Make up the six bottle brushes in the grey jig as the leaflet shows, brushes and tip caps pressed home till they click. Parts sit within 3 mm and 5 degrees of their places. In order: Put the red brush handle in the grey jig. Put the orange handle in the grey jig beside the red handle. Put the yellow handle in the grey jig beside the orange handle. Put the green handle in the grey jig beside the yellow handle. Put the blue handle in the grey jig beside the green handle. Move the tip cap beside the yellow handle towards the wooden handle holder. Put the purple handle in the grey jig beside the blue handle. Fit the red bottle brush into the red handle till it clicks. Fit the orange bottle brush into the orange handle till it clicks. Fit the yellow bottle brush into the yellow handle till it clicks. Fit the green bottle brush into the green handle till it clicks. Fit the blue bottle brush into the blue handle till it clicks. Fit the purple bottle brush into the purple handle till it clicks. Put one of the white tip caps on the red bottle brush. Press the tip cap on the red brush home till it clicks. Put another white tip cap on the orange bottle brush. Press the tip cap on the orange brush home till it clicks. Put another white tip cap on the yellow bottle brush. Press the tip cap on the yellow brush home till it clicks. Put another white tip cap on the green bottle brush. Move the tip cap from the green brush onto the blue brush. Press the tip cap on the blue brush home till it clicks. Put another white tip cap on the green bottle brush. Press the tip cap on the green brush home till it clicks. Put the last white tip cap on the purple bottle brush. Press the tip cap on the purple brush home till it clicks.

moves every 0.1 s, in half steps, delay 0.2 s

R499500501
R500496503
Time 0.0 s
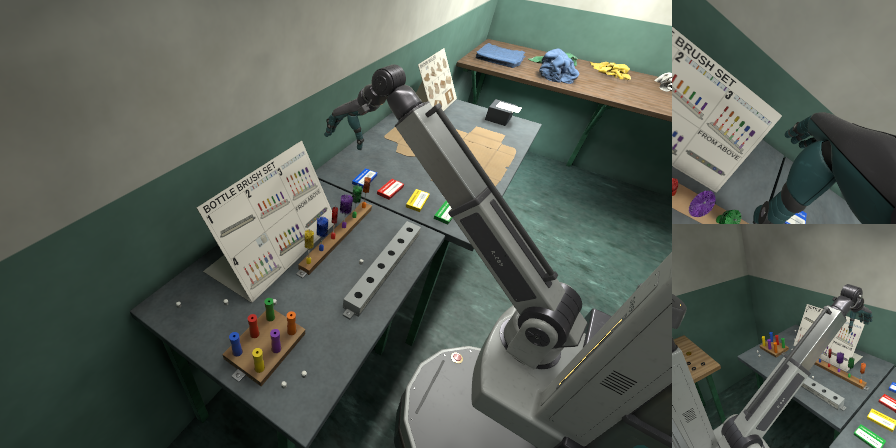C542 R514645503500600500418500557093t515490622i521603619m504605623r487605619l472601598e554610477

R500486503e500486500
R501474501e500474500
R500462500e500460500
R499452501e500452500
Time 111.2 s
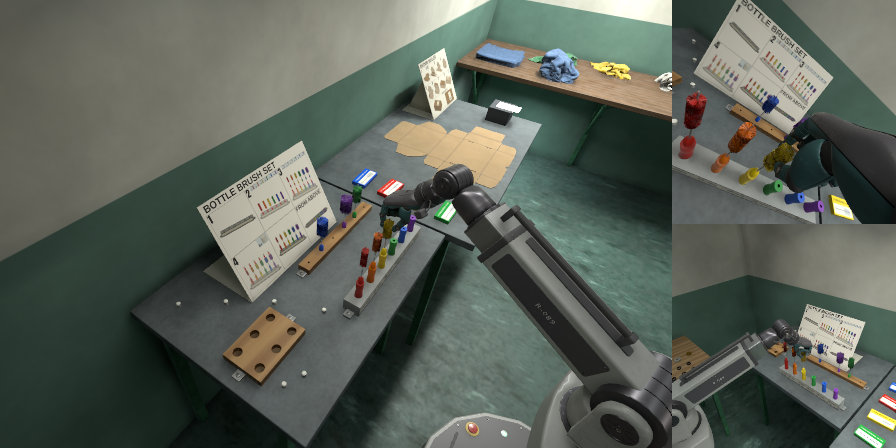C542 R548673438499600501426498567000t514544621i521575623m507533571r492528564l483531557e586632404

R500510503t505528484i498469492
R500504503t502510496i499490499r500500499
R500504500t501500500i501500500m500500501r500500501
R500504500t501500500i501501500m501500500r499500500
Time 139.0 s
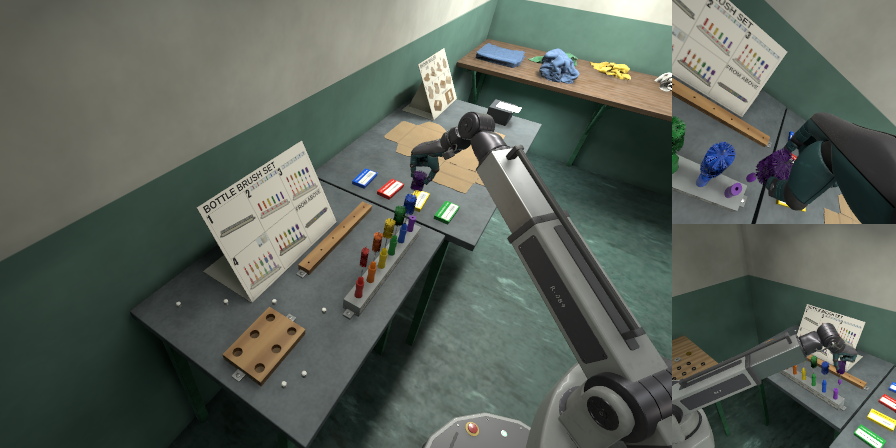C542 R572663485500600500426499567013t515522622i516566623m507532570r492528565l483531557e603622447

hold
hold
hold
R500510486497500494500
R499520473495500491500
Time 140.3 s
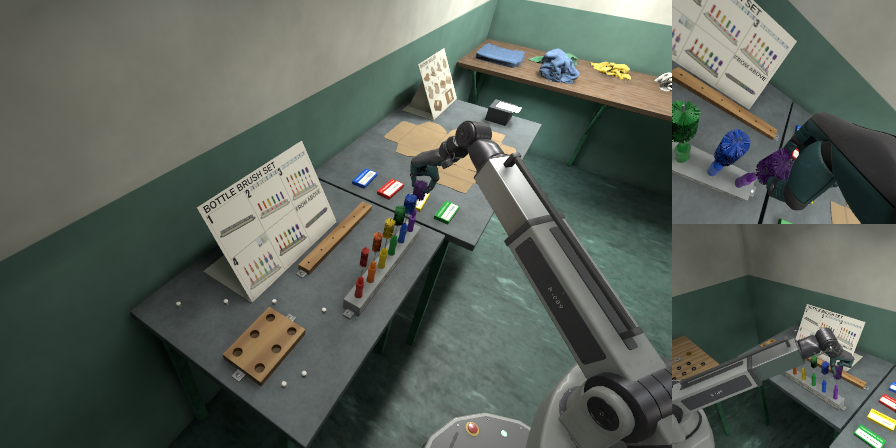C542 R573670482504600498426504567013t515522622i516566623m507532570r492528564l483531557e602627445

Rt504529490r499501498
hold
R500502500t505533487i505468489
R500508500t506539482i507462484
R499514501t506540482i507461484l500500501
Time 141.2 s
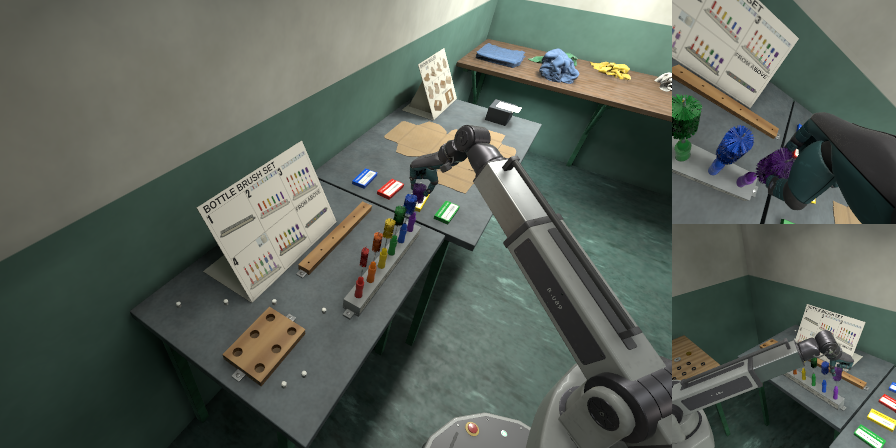C542 R573672482503600498426504567012t517523622i515567623m507532569r492529564l483531557e602629445

hold
hold
R499510501t501521494i503478495r500500499
R499502501t501500500i500499500r500500501l501500500
R500502503t500499500i500501500r499500500l500500499
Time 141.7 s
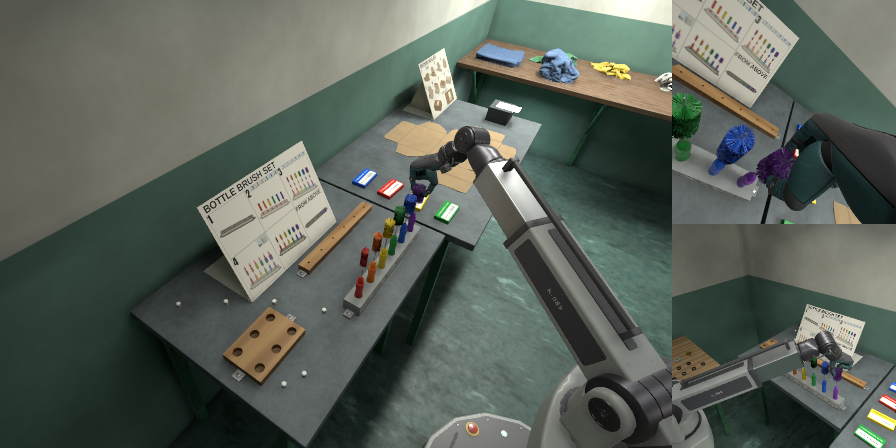C542 R572673482503600498426504567012t516523622i515567623m507532569r492529564l483531557e602629445

Rr500500499l499500500
R500502500t500501500i500501500r500500499l500500501
Ri500501500l500500501
Rt500497500i500505500m500500501r500500501l501500501
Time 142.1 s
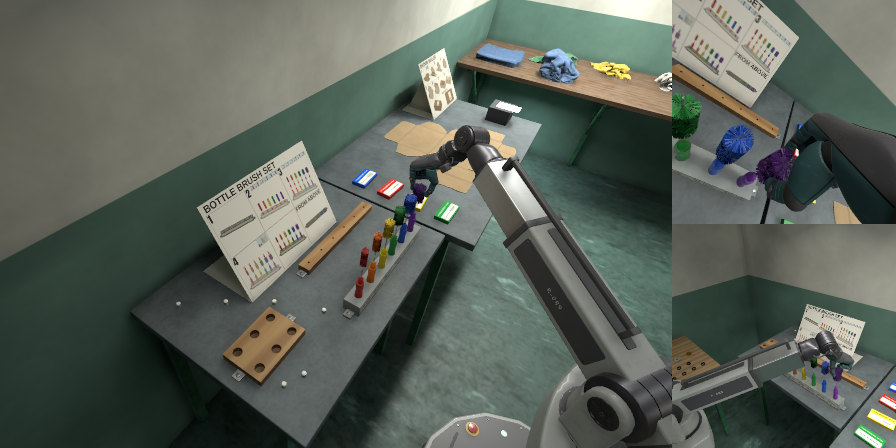C542 R573673482504600498426504567016t516520622i515569623m507532569r492529564l482530556e602629445

Rt499494500i500511500m500500503r500501507l501500505
Rm500502510r500501505l501499507
Rt499498500i500506500m500501508l500501507
Rt499501500i500501500m499503511r499502507l500501505
R499496501t500502500r499501507l500501504
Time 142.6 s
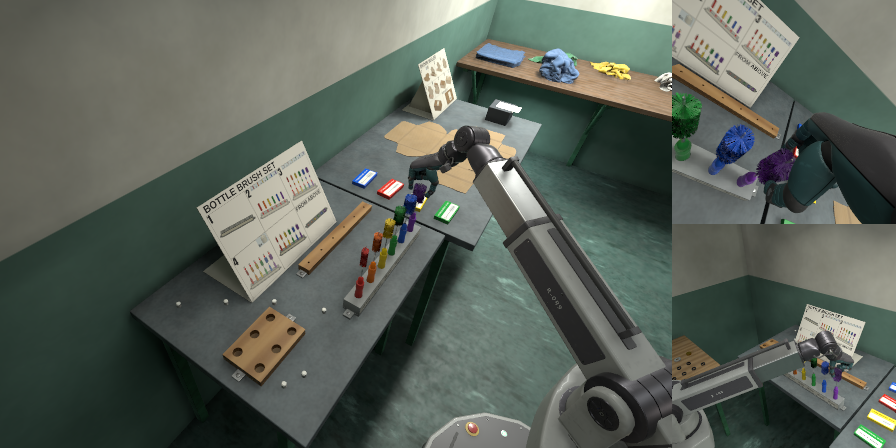C542 R573673482504600498426504567026t516514622i515579623m507533575r492529570l483530562e602629445

R499478501m500502507r499501506
R497458500t500501500m500501503r500501503l500502506
R499450499m500501503
R500454500m500501502l500501502
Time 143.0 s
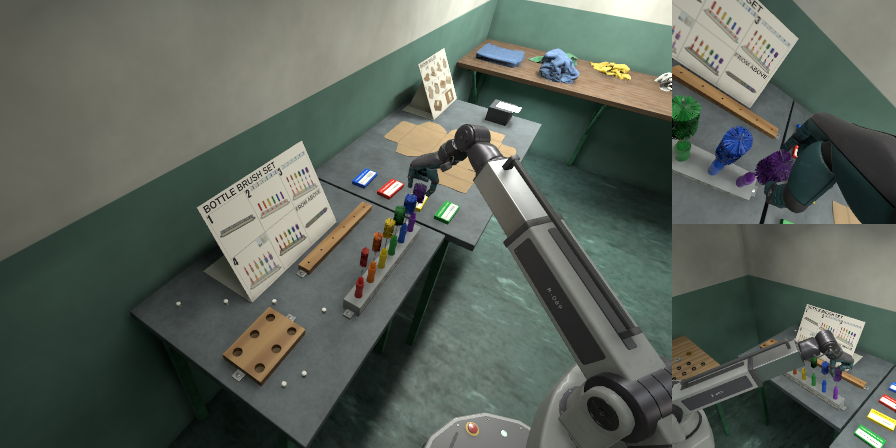C542 R573669482504600498426504567026t515516622i515579623m506535585r491531577l482531566e602625445

R499474501l500500502
R499490501l500500501
hold
hold
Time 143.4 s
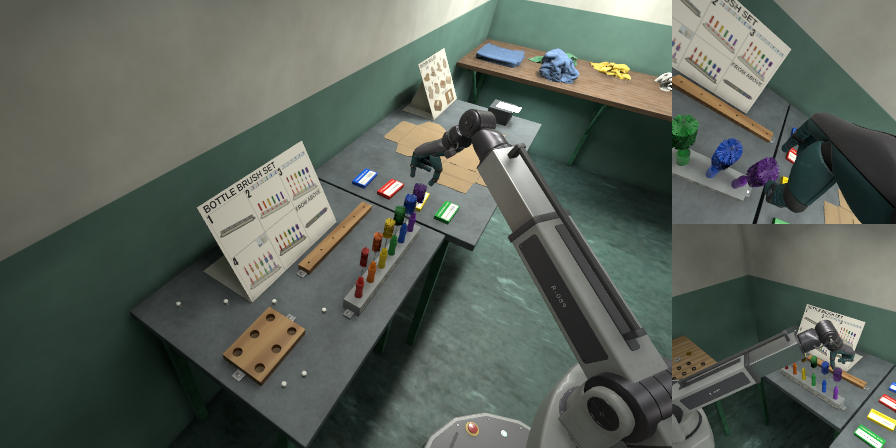C542 R573661482504600498426504567026t515516622i515579623m506536587r491532578l482532570e602619446

hold
hold
R499502501
R497502503
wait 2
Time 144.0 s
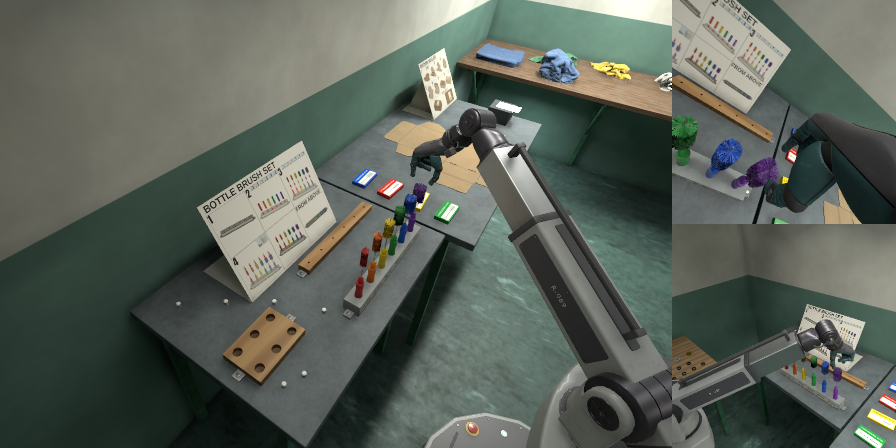C542 R573661482504600498426504567026t515516622i515579623m506536587r491532578l482532570e602619446

hold
R488492487t500502500
R475484471t500506500i500497500
R456486451t500509500i500494500
R441492434t500509500i500492500
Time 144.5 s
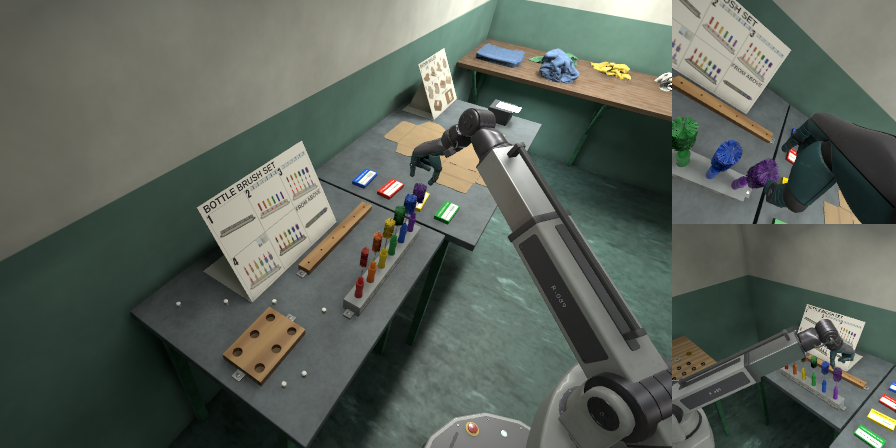C542 R571660480504600498426504567025t515517622i515579623m506536587r491532578l482532570e600618443

R434496424t500503500i500493500
R432498421t500503500i500494500
R430500420t500499500i500495500
R432500421t500509497i501488498m500500498r500499498l501500499
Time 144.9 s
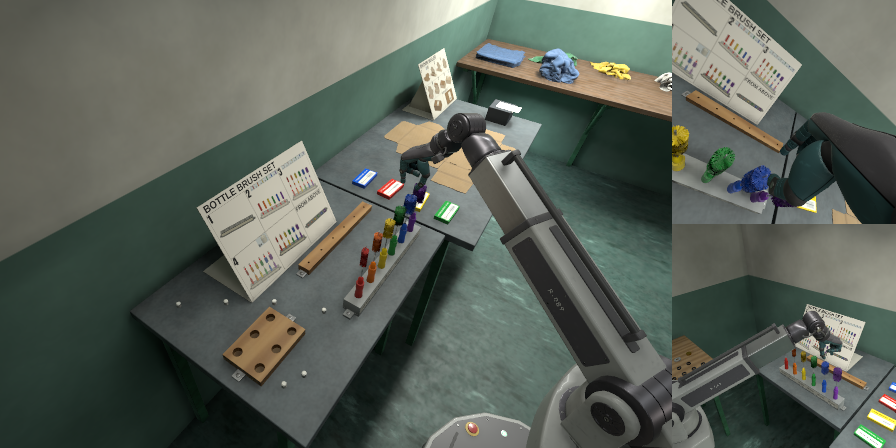C542 R558658466504600498426504567013t515525622i515570623m506536587r491532578l482532570e589617428

R430500423500500500500t500501500i500499500m500501500r500499500l500500501
R432500424t500501500
R433498423m500500501
R432496421
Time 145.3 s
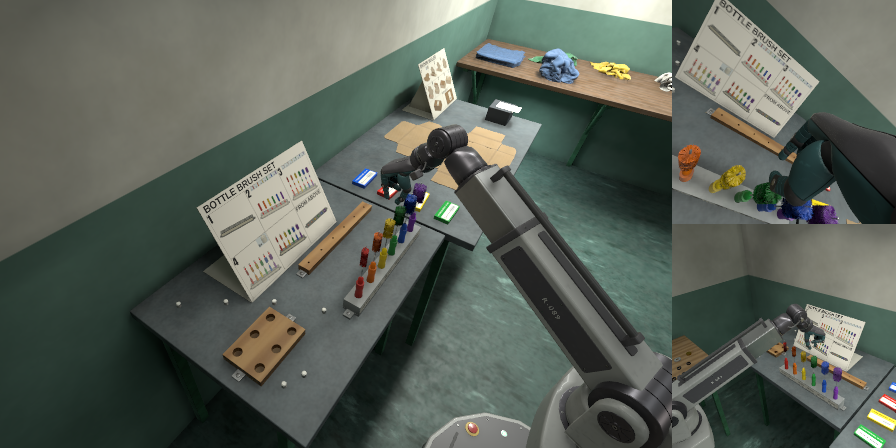C542 R543658448504600499426504567006t515529621i516563622m506536586r491531578l482532570e576618413

R432496421r500500499
R433496423
R432492424
R434488427
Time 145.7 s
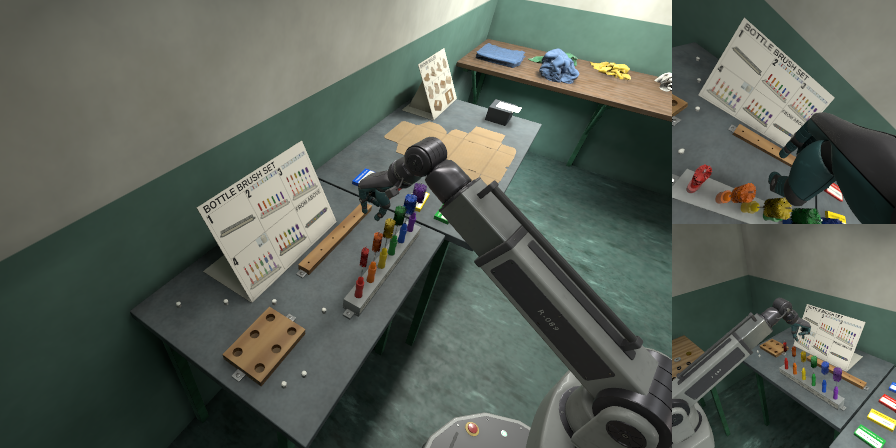C542 R528657430504600499426504567009t515528622i515567623m506536587r491531578l482532571e564617398

R443484436
R454484448
R464498459
R474522469
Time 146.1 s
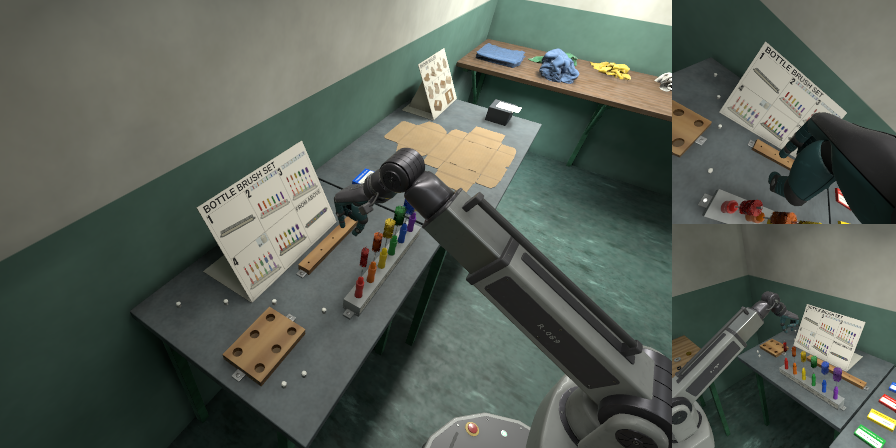C542 R514654414504600499426504567009t515528622i515567623m506536587r491531578l481532571e553614386

R479556478
R486584485500500503500
R490598490
R493602493500500503500
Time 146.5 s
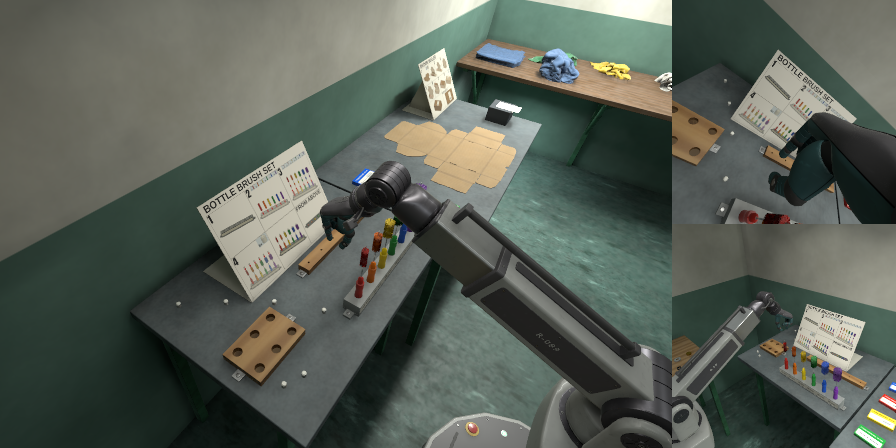C542 R508663407504600498426504567009t515528622i515567623m506536587r491531578l481532571e550624381

R496602496
R499604499503500503500
R499600499
R499598499500500503500
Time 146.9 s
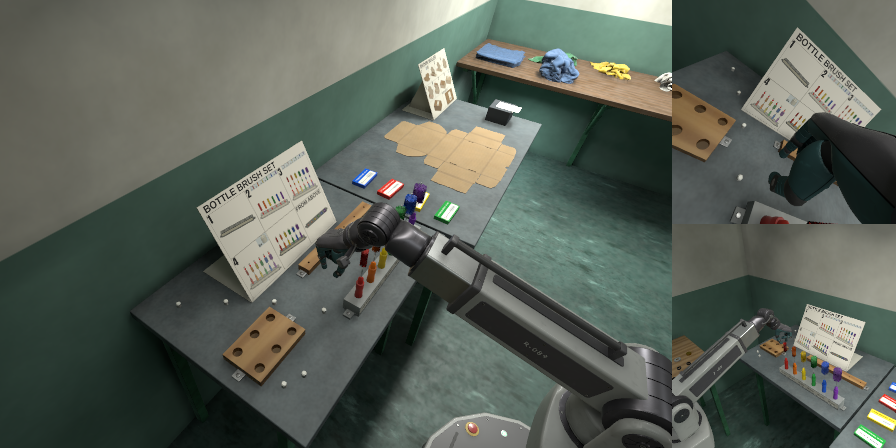C542 R507686406502600499426502567009t515528622i515567623m506536587r491531578l481532571e550644379

R500586500500500503500
R501572501
R500554503
R500542503
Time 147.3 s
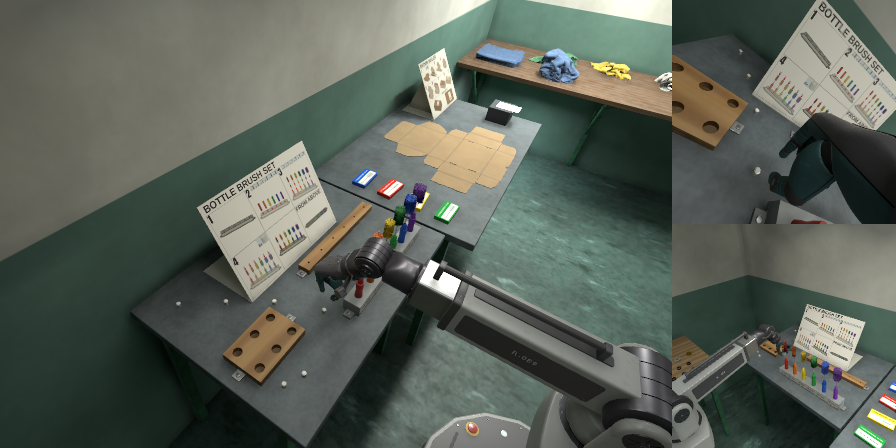C542 R506706405501600500426501567009t515528622i515567623m506536587r491531578l481532571e551660378

R501524501
hold
hold
R499500501
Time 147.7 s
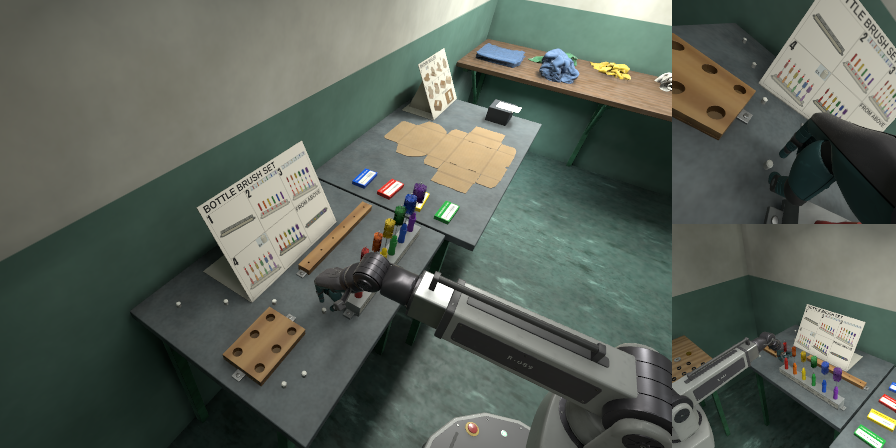C542 R507714405500600500426500567009t515528622i515567623m506536587r491531578l481532571e552665378

R499502501
R497510500
R494520497
R494522497
R496520498
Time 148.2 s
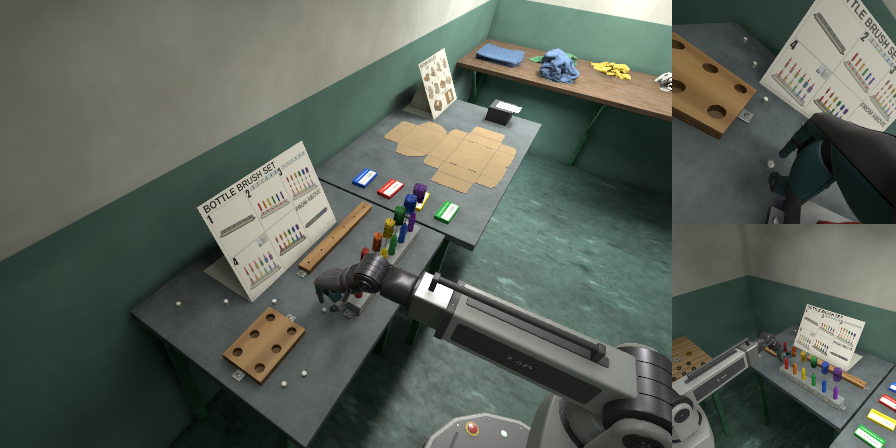C542 R506715405500600500426500567009t515528622i515567623m506536587r491531578l481532571e551666377

R497514500
R499508501
R500504500
hold
